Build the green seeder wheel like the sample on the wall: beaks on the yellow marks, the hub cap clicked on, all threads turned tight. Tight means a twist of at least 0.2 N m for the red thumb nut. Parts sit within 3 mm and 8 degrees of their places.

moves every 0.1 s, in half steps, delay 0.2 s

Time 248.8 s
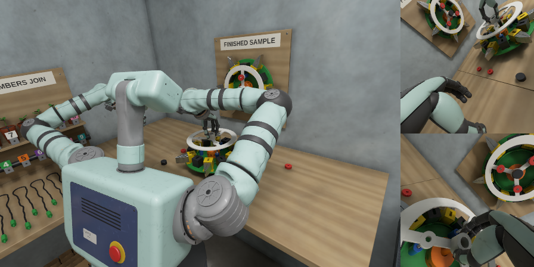C524 R497589452500600500568500574023t513521604i521557605m506558605e541544389 L409583486500600499410500456048t513491604i520430605m505430605e335558431

R504496495
hold
hold
hold
R501502497503502501500
R499506498
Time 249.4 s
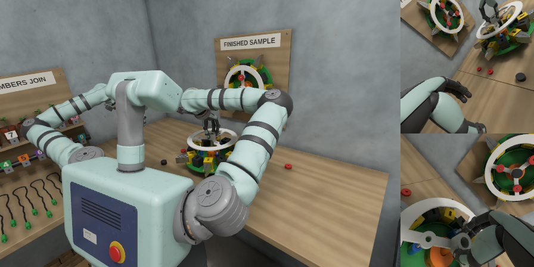C524 R498589452500600500568500574023t513521604i521557605m506558605e542544389 L409583486500600499410500457048t513491604i520430605m505430605e335558431

R499508498503502501500
R501508497
R502506496
R502506496
R501508497
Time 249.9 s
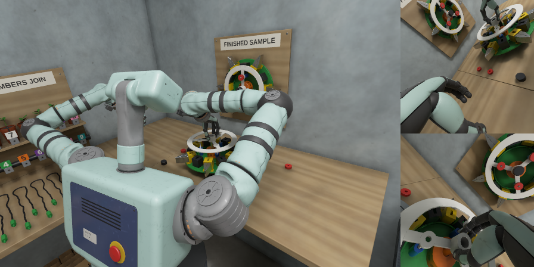C524 R498591452499600502569499573023t513521604i521557605m506558605e542545389 L409583486500600499410500457048t513491604i520430605m505430605e335558431

R500508496
R500508496
R501506497
R501506497
R501508497
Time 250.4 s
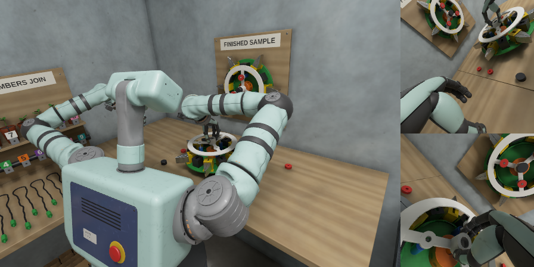C524 R498595452499600501569499573023t513521604i521557605m506558605e542546390 L409583486500600499410500457048t513491604i520430605m505430605e335558431

R501508497
R501506497
R501506497
R501508497
R501508497
